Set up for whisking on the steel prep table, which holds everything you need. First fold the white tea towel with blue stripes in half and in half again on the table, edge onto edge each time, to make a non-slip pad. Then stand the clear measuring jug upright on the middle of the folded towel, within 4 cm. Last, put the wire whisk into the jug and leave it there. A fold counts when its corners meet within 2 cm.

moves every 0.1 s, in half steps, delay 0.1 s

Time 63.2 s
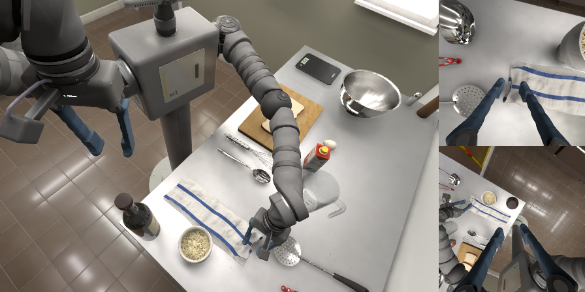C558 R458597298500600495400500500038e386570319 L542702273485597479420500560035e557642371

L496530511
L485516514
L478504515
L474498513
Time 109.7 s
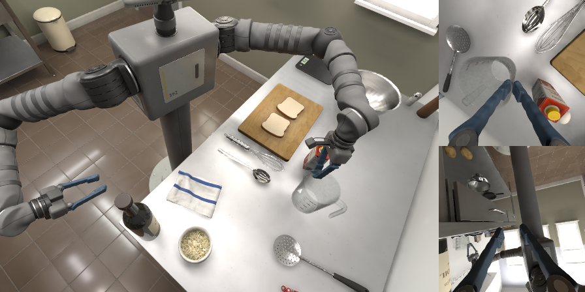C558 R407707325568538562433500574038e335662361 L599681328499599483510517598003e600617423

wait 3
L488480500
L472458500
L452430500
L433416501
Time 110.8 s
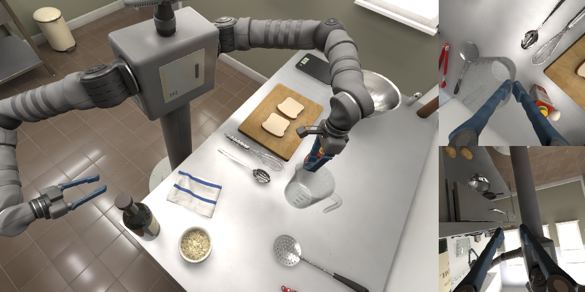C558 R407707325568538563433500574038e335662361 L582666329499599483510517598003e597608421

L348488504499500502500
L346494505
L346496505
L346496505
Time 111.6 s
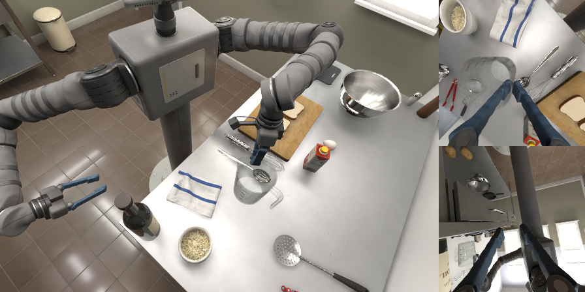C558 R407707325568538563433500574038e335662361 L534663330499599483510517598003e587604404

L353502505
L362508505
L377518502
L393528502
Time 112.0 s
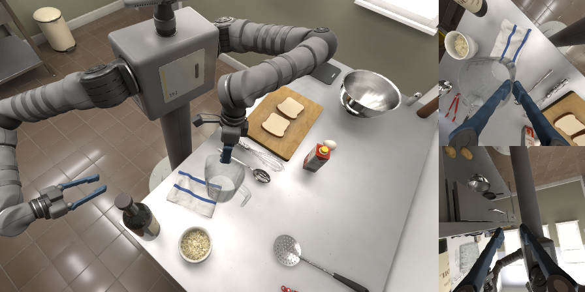C558 R407707325568538563433500574038e335662361 L511664330499599483510517598003e576603392

L409534502
L427534503
L451524502
hold
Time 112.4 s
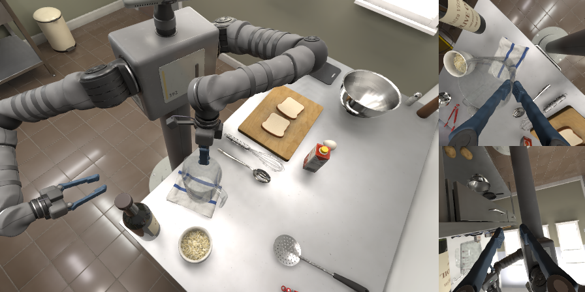C558 R407707325568538563433500574038e335662361 L497669331499599483510517598003e569605384

hold
hold
hold
L500518500
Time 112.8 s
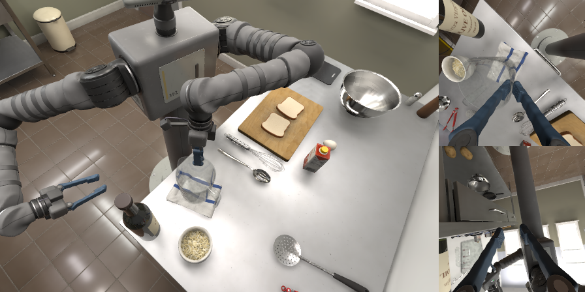C558 R407707325568538562433500574038e335662361 L495670331498599483510517598003e569605383

L500534500
L500542500e505532491
L500538500
L500534500
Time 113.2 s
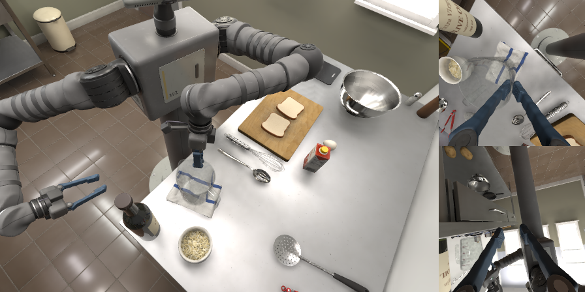C558 R407707325568538562433500574038e335662361 L495675331498598483510517598003e569609382

L499528502
L500520500
hold
L500504500
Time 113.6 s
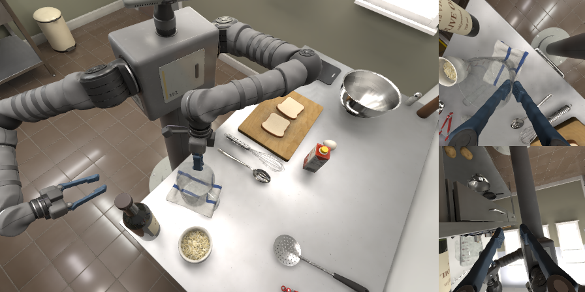C558 R407707325568538562433500574038e335662361 L495679331498599483510517598003e569612382

hold
hold
L500500500500500500536
hold
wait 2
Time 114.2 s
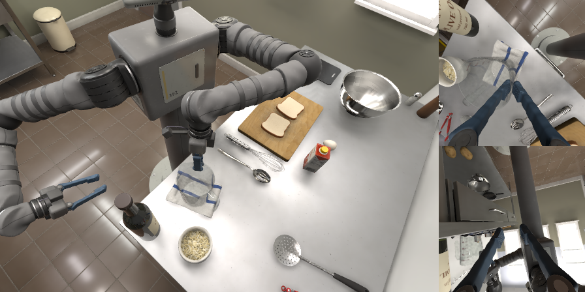C558 R407707325568538562433500574038e335662361 L495679331498599483510517598016e569612382

hold
hold
L502496501
L501478503
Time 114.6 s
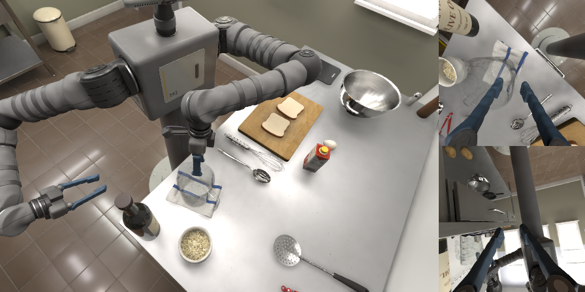C558 R407707325568538562433500574038e335662361 L495679331498598483510517598042e569612382

L501456507
L503424515
L511404525500502500500
L532414545504512497500
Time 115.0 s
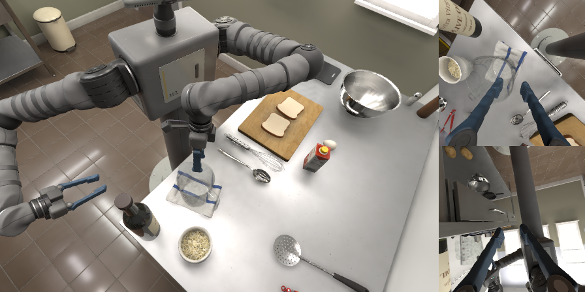C558 R407707325568538562433500574038e335662361 L495670333498598483510518598042e570606384

L554440567508524498500
L577474584512534495500
L588502593512538495500e578502583
L591526595513538493500e578518583
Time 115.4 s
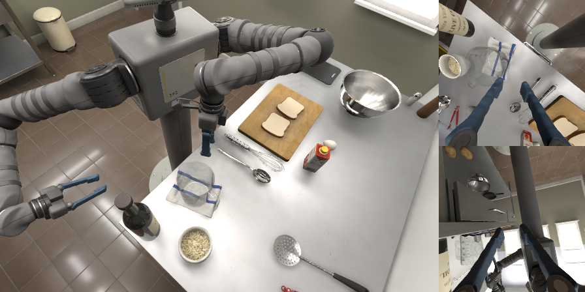C558 R407707325568538562433500574038e335662361 L505663344498599487525513596042e579601395

L590548594514536496500e575528583
L585566589512534495500e570536580
L579580584512530495503
L573592578509526496500
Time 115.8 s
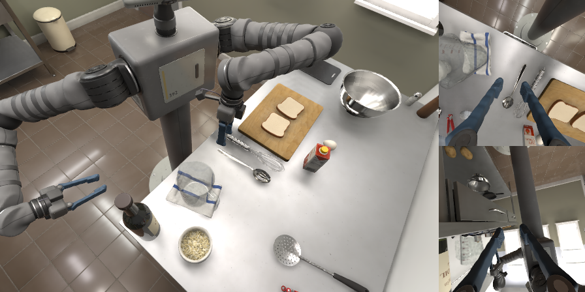C558 R407707325568538562433500574038e335662361 L519672358498600493543507590042e590606408

L569598573509524496500
L567598569509522496500
L561592564508522498500
L549576552506518497500
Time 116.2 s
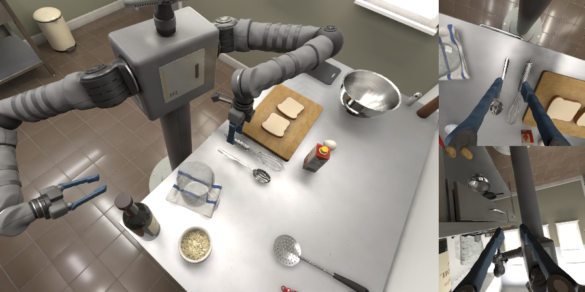C558 R407707325568538562433500574038e335662361 L530687369499600498554502584045e598614419

L535558540505514498500
L521534523
hold
L504506505
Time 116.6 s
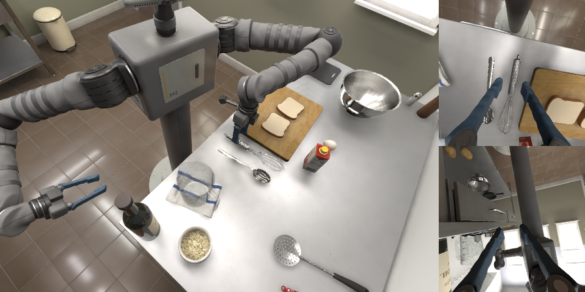C558 R407707325568538562433500574038e335662361 L534694374500600500559500580045e601618424

hold
hold
hold
L502520501
L503538502
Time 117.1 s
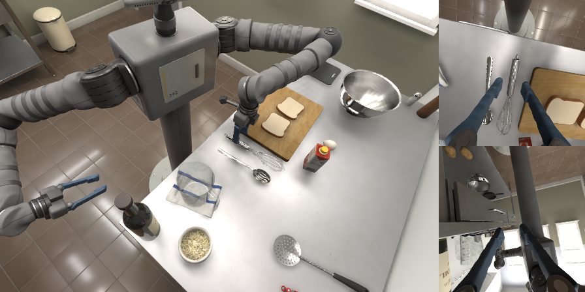C558 R407707325568538562433500574038e335662361 L535695375500600500559500580045e601618424

L503554504
L503558504500500500495
L501558503
L500552500
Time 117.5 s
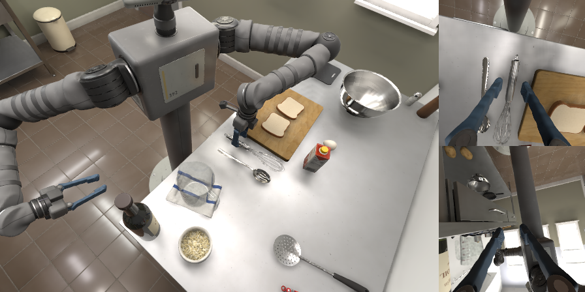C558 R407707325568538562433500574038e335662361 L535704375500600500559500580043e601623423

L500536500
L500520500
hold
L500502500498500499460
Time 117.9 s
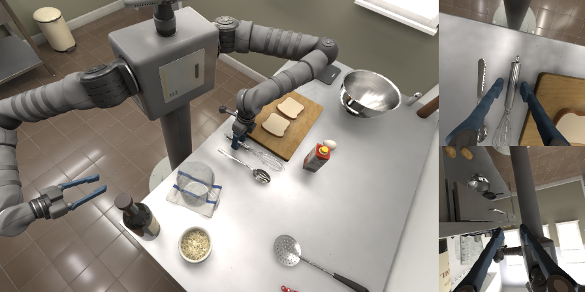C558 R407707325568538562433500574038e335662361 L535708375500600500559500580040e601626423

hold
L500500500
hold
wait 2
L498476499503498504500
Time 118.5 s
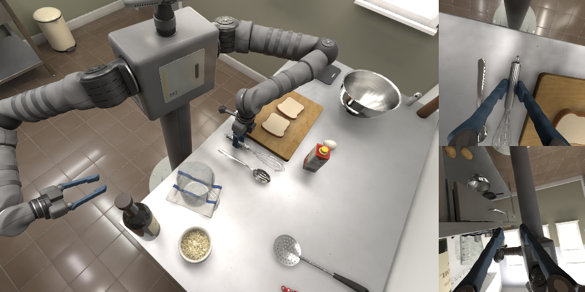C558 R407707325568538562433500574038e335662361 L535708375500600500559500580019e601626423

L497448498505498507500
L491408492507496516500
L484380488511494522500
L478362483514492528500
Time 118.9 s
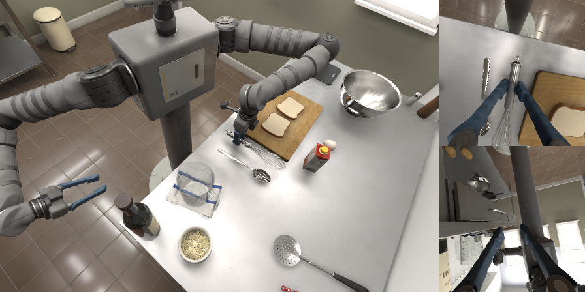C558 R407707325568538562433500574038e335662361 L534697374494600503558501582019e602621425

L475352479517492535500
L474350476518490538500
L474348474520490539500
L477348471520490539500
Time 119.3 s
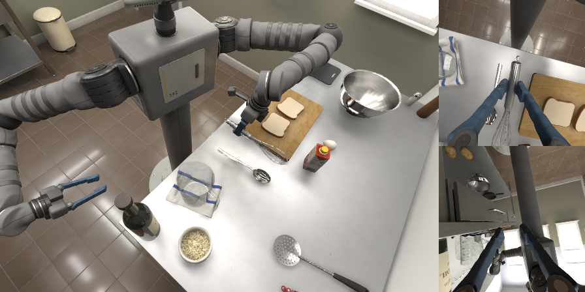C558 R407707325568538562433500574038e335662361 L530674371475596511553504585019e601615427

L478348469519490540500
L481348464520490541500
L483350461519490543500
L480354454521490544500
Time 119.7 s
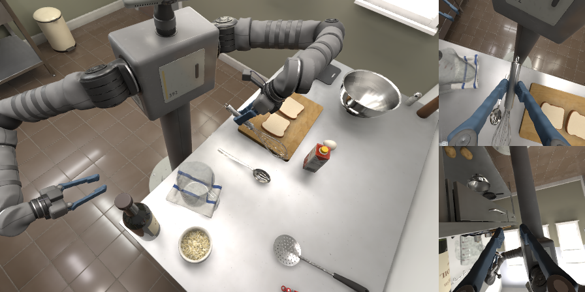C558 R407707325568538563433500574038e335662361 L527650365454587519547505588019e599610423

L476362450521488544500
L455376441522488542500
L433394432520490539500
L408420423519490536500
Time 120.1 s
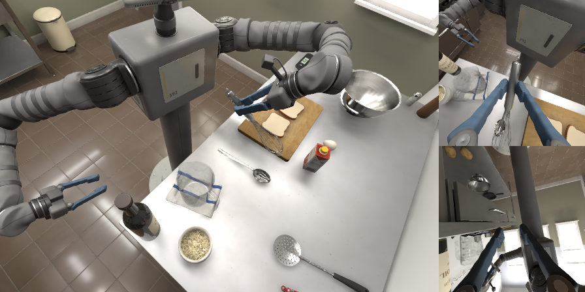C558 R407707325568538563433500574038e335662361 L521629357435571525540505591019e594609414

L389442415515492534500e449518403
L383460411515490534500e446526401
L377468408515490534500e440532402
L376474407516490532500
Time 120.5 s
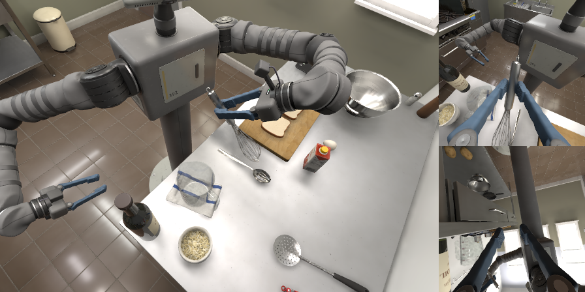C558 R407707325568538563433500574038e335662361 L504621343422556528536504593019e585611398

L376478407516490532500
L381480410516490532500
L389482415515490531500
L411488429511490525500
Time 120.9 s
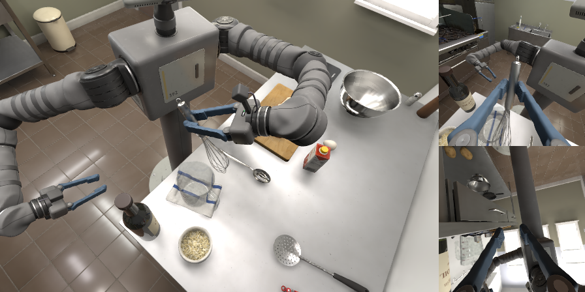C558 R407707325568538563433500574038e335662361 L485617329413539529532501595019e574618383

L434492447508492518500
L460496469
hold
hold
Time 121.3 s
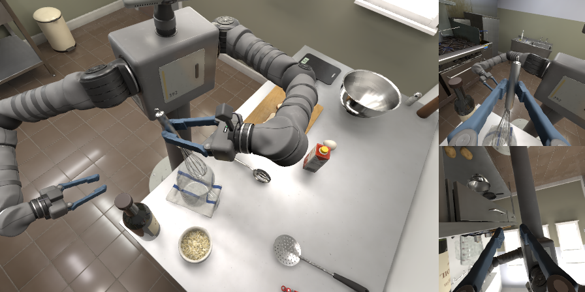C558 R407707325568538563433500574038e335662361 L477616323409531527529500596019e568621378

hold
hold
hold
L500520500
L500542500
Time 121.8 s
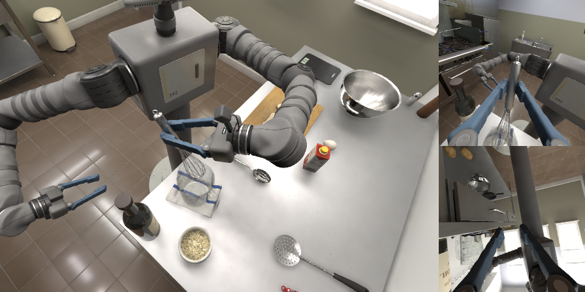C558 R407707325568538562433500574038e335662361 L476617322409531527528500596019e568622378

L501570498e511532504
L501592498499500497500
L501606498
L500612500498500495500
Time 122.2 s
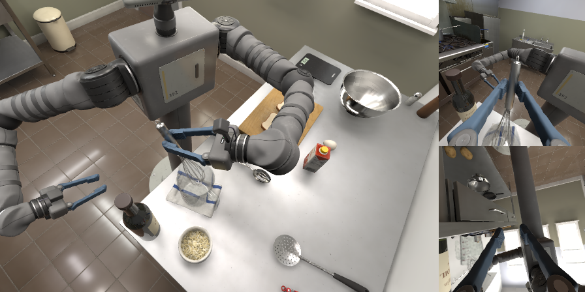C558 R407707325568538562433500574038e335662361 L476629322409532527528500596019e570628379

L498612499
L498606499498500495500
L497590501498500495500
L496574503498500492500
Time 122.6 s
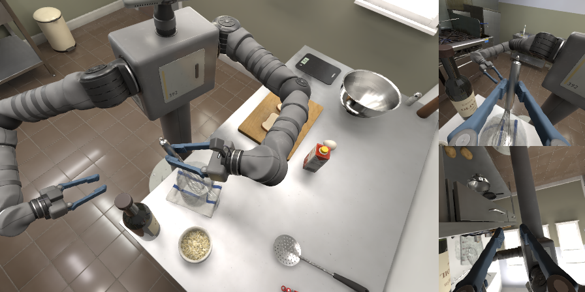C558 R407707325568538562433500574038e335662361 L476646322410534526528500596019e571636379

L494562503499500490500
L492556502497500489500
L492552502497500489500
L492546502497500489500
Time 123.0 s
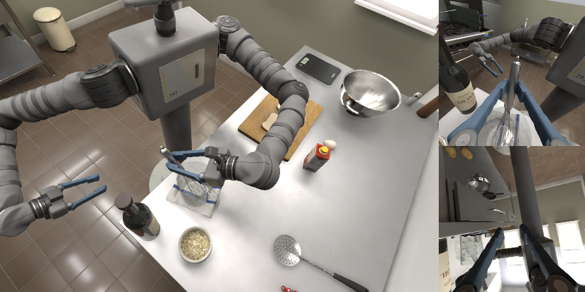C558 R407707325568538562433500574038e335662361 L475656323412539526528500596019e571639379

L495532502
hold
L498508499499500497500
hold
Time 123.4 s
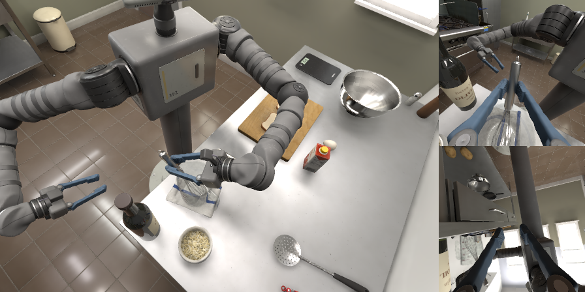C558 R407707325568538562433500574038e335662361 L474660323413542526528500596019e571639379

L500500500
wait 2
L500502500
L500506500500500500540
L500506500500500500540
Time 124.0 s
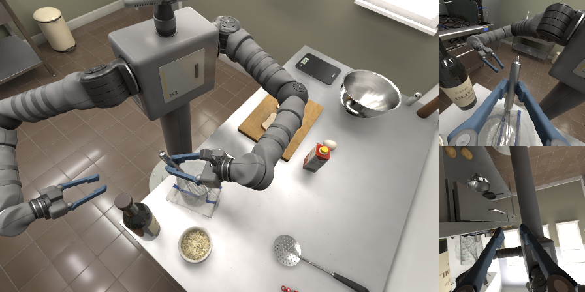C558 R407707325568538562433500574038e335662361 L474660323413543526528500596019e571639379

L500504500500500500540
L500502500500500500540
L500500500500500500540
L500500500500500500530
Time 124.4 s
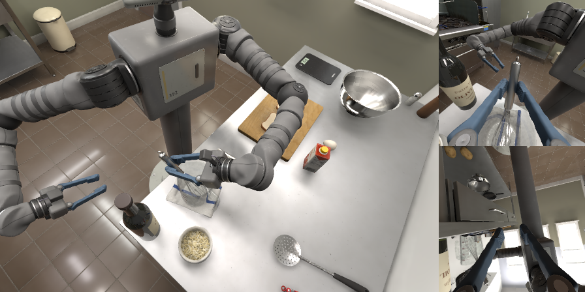C558 R407707325568538562433500574038e335662361 L474661323413543526528500596042e571640379

hold
hold
L503498499
L520488493
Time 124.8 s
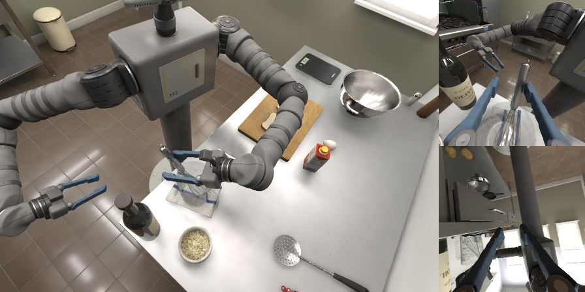C558 R407707325568538562433500574038e335662361 L474661323413543526528500596060e571640379

L544474488
L575454478
L596436472
L604416469
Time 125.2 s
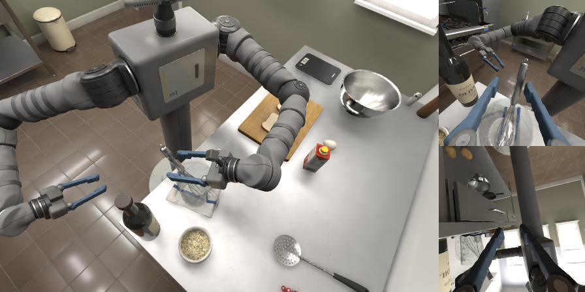C558 R407707325568538562433500574038e335662361 L482656320413543525528500596060e572635380

L601406472
L582410477
L563424482
L538450489
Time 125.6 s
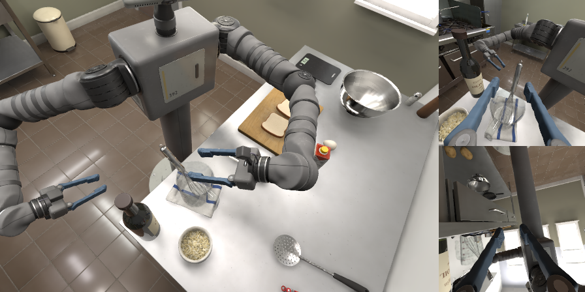C558 R407707325568538562433500574038e335662361 L497642316413543525528500596060e571626380

hold
hold
hold
hold
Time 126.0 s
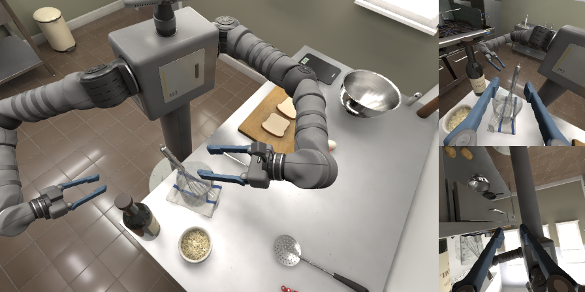C558 R407707325568538562433500574038e335662361 L500638315413543526528500596060e571623380

hold
hold
hold
hold
